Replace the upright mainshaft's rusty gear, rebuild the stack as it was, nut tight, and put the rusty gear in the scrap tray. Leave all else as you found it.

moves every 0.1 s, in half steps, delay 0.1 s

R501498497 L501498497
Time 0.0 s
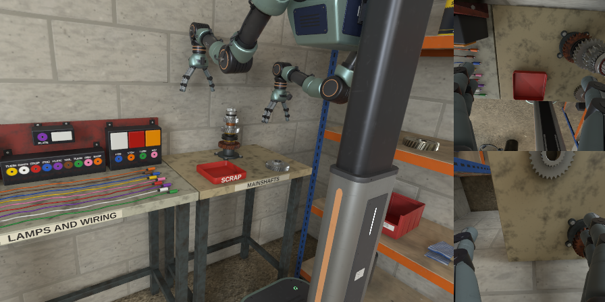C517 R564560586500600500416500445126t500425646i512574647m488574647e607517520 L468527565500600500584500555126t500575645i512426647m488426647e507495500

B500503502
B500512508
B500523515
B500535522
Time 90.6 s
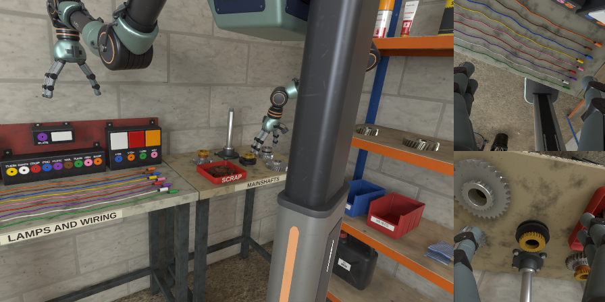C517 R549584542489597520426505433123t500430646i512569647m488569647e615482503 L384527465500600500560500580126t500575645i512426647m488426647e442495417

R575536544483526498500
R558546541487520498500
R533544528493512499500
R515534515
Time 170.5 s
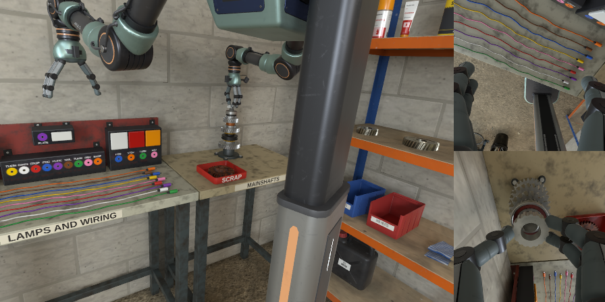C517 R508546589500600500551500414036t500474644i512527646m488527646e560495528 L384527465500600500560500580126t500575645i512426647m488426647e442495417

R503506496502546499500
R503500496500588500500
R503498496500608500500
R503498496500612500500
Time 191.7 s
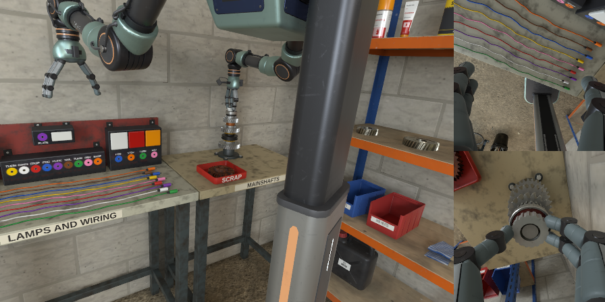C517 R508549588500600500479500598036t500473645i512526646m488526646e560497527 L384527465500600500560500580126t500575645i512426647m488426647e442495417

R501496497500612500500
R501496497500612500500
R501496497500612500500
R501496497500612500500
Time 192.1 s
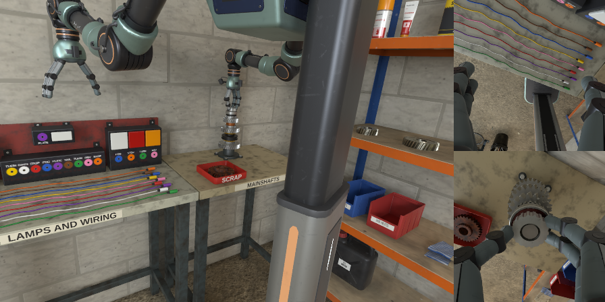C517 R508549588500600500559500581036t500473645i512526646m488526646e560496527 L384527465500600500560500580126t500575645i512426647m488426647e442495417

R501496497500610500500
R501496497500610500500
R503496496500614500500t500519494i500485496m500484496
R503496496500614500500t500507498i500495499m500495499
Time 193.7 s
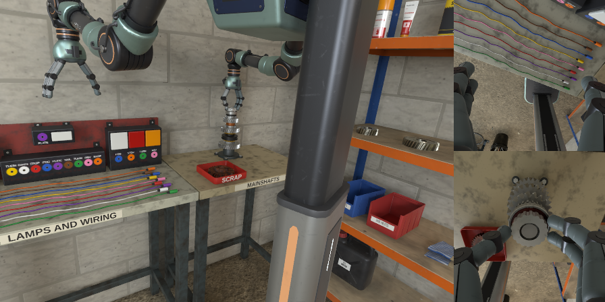C517 R508549588500600499578500563044t500469645i512530646m488530647e559496527 L384527465500600500560500580126t500575645i512426647m488426647e442495417

R503496496500388500500
R503496496500388500500
R503498496500388500500
R501498497500388500500
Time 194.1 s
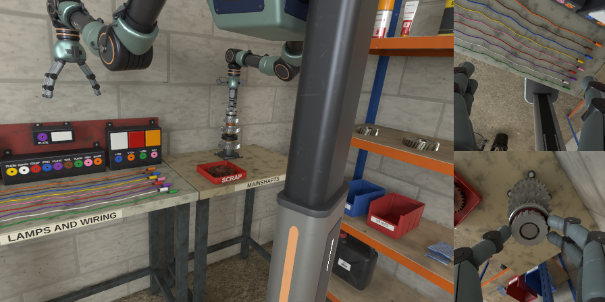C517 R508549588500600500496500600044t500469645i512530646m488530647e560496527 L384527465500600500560500580126t500575645i512426647m488426647e442495417

R501496497500388500500
R501496497500386500500t500499500m500501500
R501496497500388500500i500501500
R501498497500388500500
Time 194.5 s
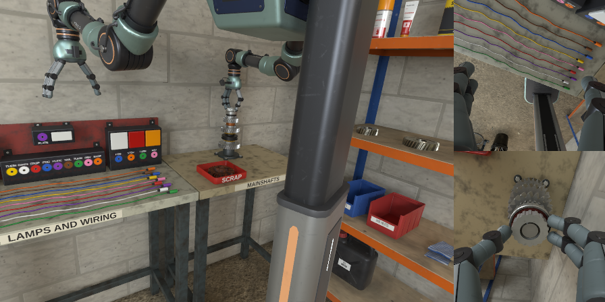C517 R508549588500600500423500564044t500469645i512530646m488530647e560496527 L384527465500600500560500580126t500575645i512426647m488426647e442495417

R501498497500388500500
R501498497500386500500
R501496497500390500500
R501496497500390500500
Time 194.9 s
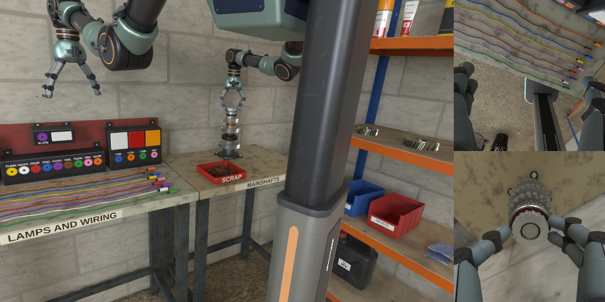C517 R508549588500600500401500485045t500468645i512531646m488531647e560496527 L384527465500600500560500580126t500575645i512426647m488426647e442495417

R501496497500386500500
R501498497500388500500
R501498497500388500500
R500496496500388500500
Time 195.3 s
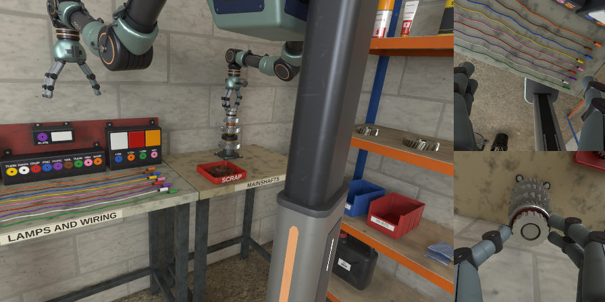C517 R508549588500600500444500417045t500468645i512531646m488531647e560496527 L384527465500600500560500580126t500575645i512426647m488426647e442495417

R498496496500390500500t500503500i500496500m500496500
R500498496500388500500t500504500m500495500
R501498497500396500500i500495500m500495500
R501496497500434500500t500499500i500499500m500495500
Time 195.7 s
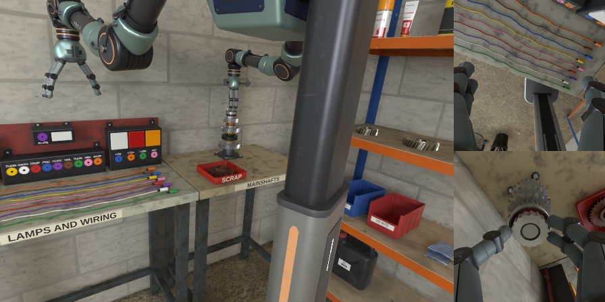C517 R508549588500600500524500403042t500470645i512529646m488529647e559496527 L384527465500600500560500580126t500575645i512426647m488426647e442495417

R501496497500474500500t500504499i500497499m500496499
Rt500514496i500490497m500489497
Rt500524492i500483495m500482494
R501496497500508500500t500525491i500481495m500480494
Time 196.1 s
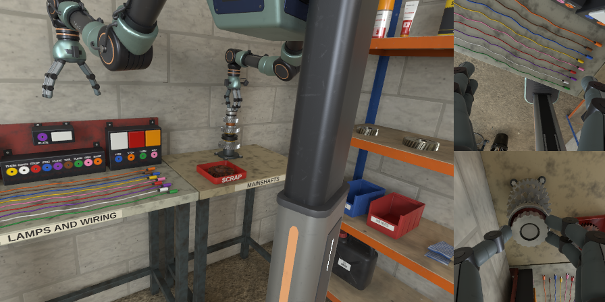C517 R508549588500600500552500414038t500471645i512527646m488527647e559496527 L384527465500600500560500580126t500575645i512426647m488426647e442495417

R501496497500546500500t500525491i500481494m500479493
R503496496501586502500
R503496496503604501500
R503496496500606500500
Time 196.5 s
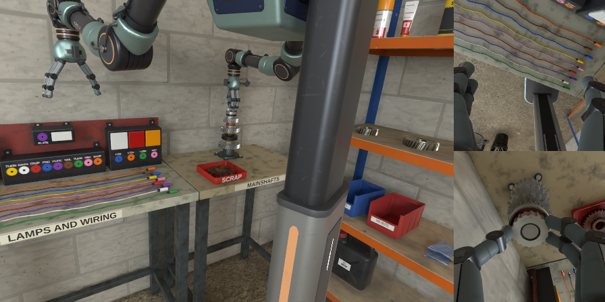C517 R508549588500600500521500402036t500473645i512526646m488526646e560496527 L384527465500600500560500580126t500575645i512426647m488426647e442495417

R503496496500608500500
R503496496500608500500
R503496496500610500500
R503496496500610500500
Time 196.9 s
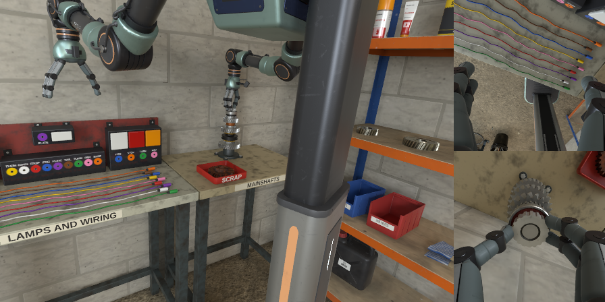C517 R508549588500600500445500416036t500473645i512526646m488526646e560496527 L384527465500600500560500580126t500575645i512426647m488426647e442495417

R501496497500608500500
R501496497500610500500
R501496497502608499500
R501496497502606499500
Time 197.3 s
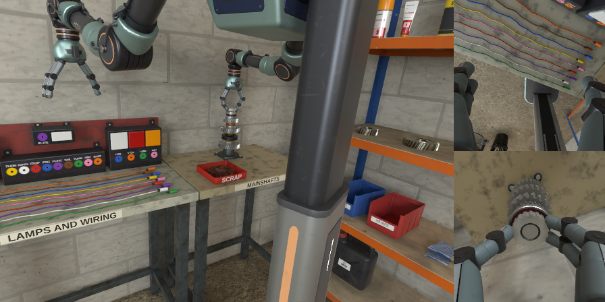C517 R508549588500600500402500482036t500473645i512526646m488526646e560496527 L384527465500600500560500580126t500575645i512426647m488426647e442495417

R501498497500458500500
hold
Ri500484495m500478493
hold
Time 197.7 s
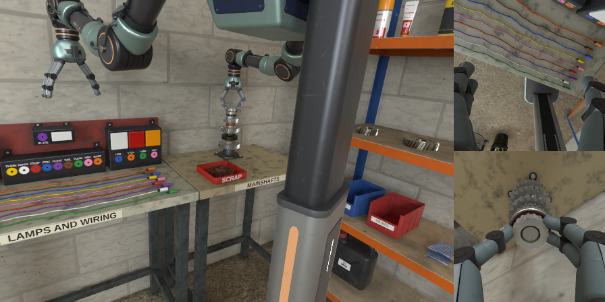C517 R508549587500600500400500491036t500473645i512524646m488527646e560497527 L384527464500600500560500580126t500575645i512426647m488426647e442495417

hold
R500498504500522500500
R500498504501544502500
R500498504501550502500
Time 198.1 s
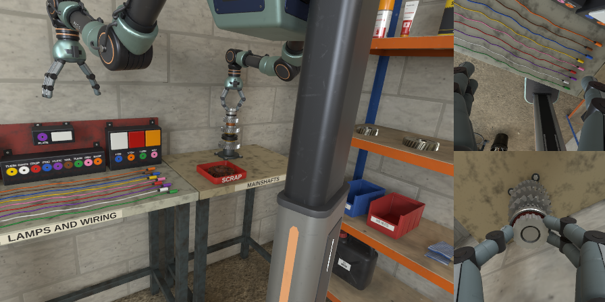C517 R508549587500600499400500491036t500473645i512524646m488527646e560497527 L384527464500600500560500580126t500575645i512426647m488426647e442495417

R500498504500552500500
R502498504502554499500
R503498505502552499500
R504498507503534501500
